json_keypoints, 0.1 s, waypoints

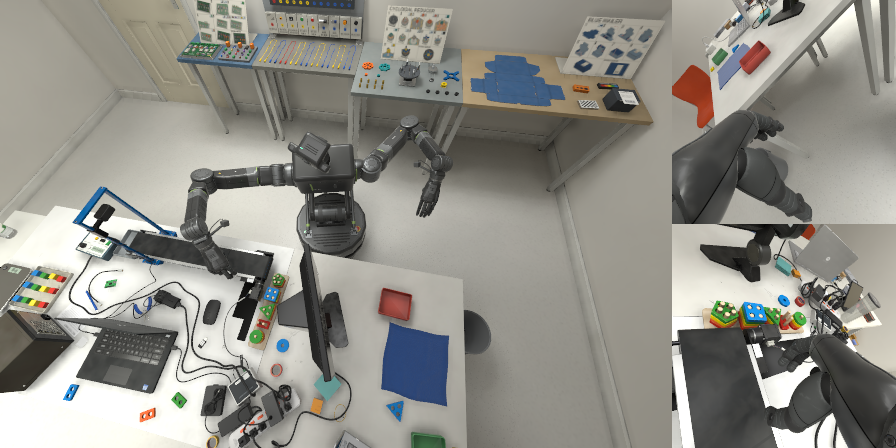R 542 -415 145, 0 0 -100, 87 49 0, 56, tips 15 11 124, 24 82 125, 6 82 125, -10 40 66, -21 39 60. L 247 472 73, 1 0 -100, -91 42 0, 96, tips 15 12 123, 21 -106 124, 4 -106 125, -13 -107 122, -28 -104 102. Base. Camera 909 52 1163, -47 -1 -88, 5 100 -3
{"right": {"points": [541.9, -414.4, 264.9, 509.0, -433.2, 144.9, 575.3, -396.0, 145.0], "thumb": [14.8, 11.1, 124.3], "index": [23.9, 82.2, 125.3], "middle": [6.1, 82.1, 125.1], "ring": [-10.0, 40.3, 66.2], "little": [-21.1, 38.9, 59.9]}, "left": {"points": [246.4, 471.4, 193.2, 194.5, 496.1, 72.9, 299.6, 447.0, 73.5], "thumb": [15.0, 12.0, 123.1], "index": [21.1, -105.7, 124.2], "middle": [4.0, -106.2, 125.3], "ring": [-12.5, -106.9, 121.5], "little": [-28.1, -104.4, 102.2]}, "base": [0.0, 0.0, 0.000]}

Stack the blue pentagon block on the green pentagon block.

{"right": {"points": [505.5, -472.0, 269.9, 479.0, -499.5, 149.9, 531.5, -444.4, 149.8], "thumb": [14.7, 11.2, 124.3], "index": [23.9, 82.3, 125.3], "middle": [6.0, 82.3, 125.2], "ring": [-10.0, 40.3, 64.9], "little": [-21.9, 39.9, 58.9]}, "left": {"points": [246.7, 471.4, 193.2, 194.5, 496.0, 73.0, 299.7, 447.1, 73.3]}, "base": [-0.3, 0.1, 0.000]}
